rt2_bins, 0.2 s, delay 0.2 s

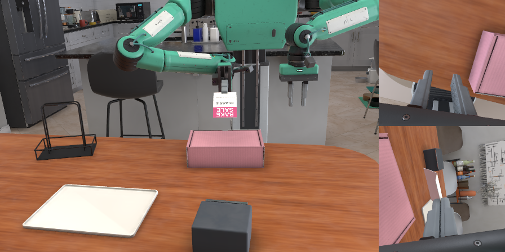R 448 -138 221, 97 -4 -26, 26 -1 97, 0. L 523 89 201, 1 0 -100, -5 -100 0, 28. Base. Camera 1685 -176 542, -94 -7 -33, -5 100 -5

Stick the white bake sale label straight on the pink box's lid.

0 128 128 128 128 128 128 251 128 128 128 128 128 128 191 128 128 128
